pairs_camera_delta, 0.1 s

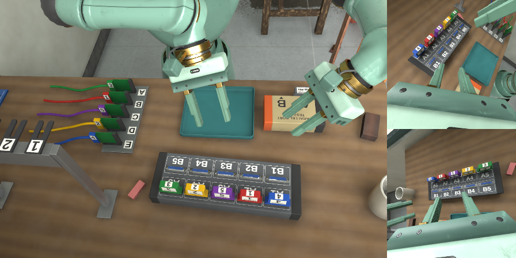R 39 -24 648, 29 89 35, -93 17 33, 49. L 205 -15 646, -55 53 65, -26 -84 47, 34. Camera 724, -11 -54 -83

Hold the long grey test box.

R: position x=+19 y=+57 z=+17 rotation rx=-8.1 ry=-5.7 rz=+11.9 | L: position x=-11 y=+21 z=+10 rotation rx=-2.4 ry=+3.4 rz=+7.1
